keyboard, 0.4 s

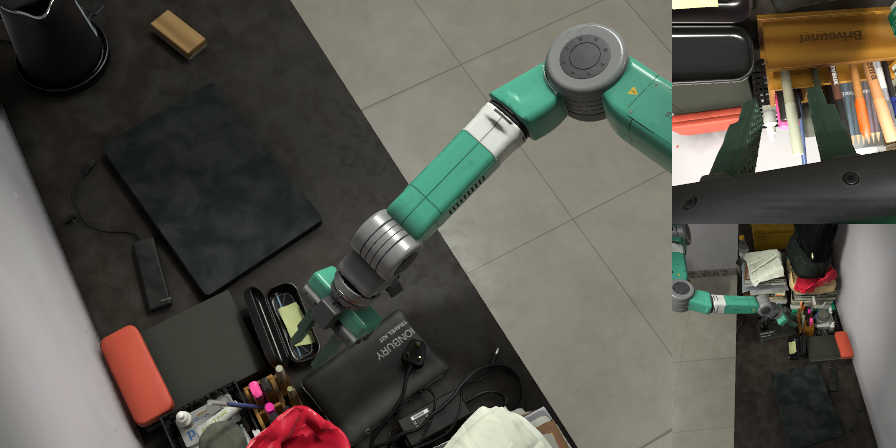R -47 1168 337, -49 76 -42, 66 0 -76, 37. Base. Camera 2050, -1 91 42, 100 1 0

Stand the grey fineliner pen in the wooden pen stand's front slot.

> d27 r28 w23 z5
